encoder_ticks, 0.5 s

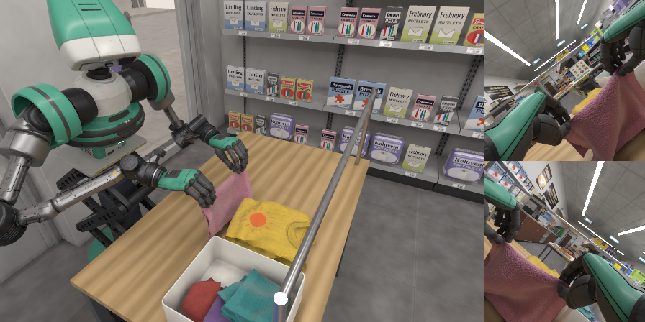R joints 42 56 -43 132 3 -52 60, 560 -124 145, 60 15 -79, 76 20 62, 4, tips 16 40 122, 20 59 125, 4 59 125, -13 55 122, -27 57 109. L joints 23 16 -28 128 -6 -58 25, 556 49 134, 59 -16 -79, -76 20 -61, 0, tips 15 -43 122, 21 -59 125, 4 -58 125, -12 -54 121, -27 -56 109. Torso joints 172. Base. Camera 931 -614 666, -40 74 -55, 89 46 -2
2527,2690,1554,3545,2080,1459,2735,4,16,40,122,20,59,125,4,59,125,-13,55,122,-27,57,109,2310,2233,1731,3505,1981,1386,2330,0,15,-43,122,21,-59,125,4,-58,125,-12,-54,121,-27,-56,109,172,0,0,2048

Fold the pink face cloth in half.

2470,2730,1570,3558,2040,1496,2774,0,16,45,120,20,55,123,4,57,124,-13,55,122,-27,57,110,2281,2219,1707,3505,1933,1403,2344,0,16,-48,120,20,-54,124,4,-56,124,-12,-54,121,-27,-57,109,172,0,0,2048
